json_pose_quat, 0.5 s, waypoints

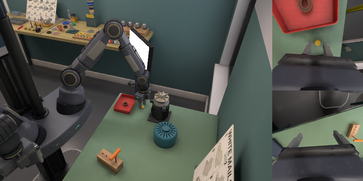R 318 -289 1081, 0 0 -100, 0 100 0, 110. L 365 436 844, 0 0 -100, 4 100 0, 38. Camera 841 -414 1751, -41 66 -63, 85 52 0
{"right": {"position": [0.318, -0.289, 1.081], "rotation": [0.001, 0.000, -1.000, 0.000], "gripper": 0.110}, "left": {"position": [0.365, 0.436, 0.844], "rotation": [0.002, -0.019, -1.000, -0.001], "gripper": 0.038}}

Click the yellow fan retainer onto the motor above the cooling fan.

{"left": {"position": [0.365, 0.436, 0.833], "rotation": [0.002, -0.018, -1.000, -0.002]}}
